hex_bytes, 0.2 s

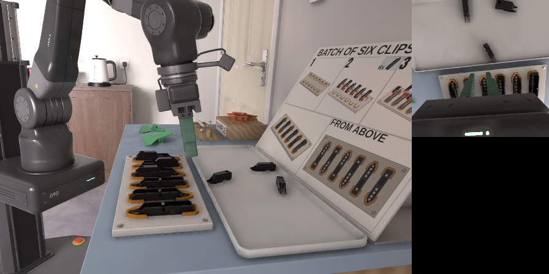R -23 152 519, 18 98 3, 18 -1 -98, 24. Camera 214, 1 24 97, 100 -4 0

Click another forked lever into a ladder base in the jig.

A697A68687FF9E8819C93
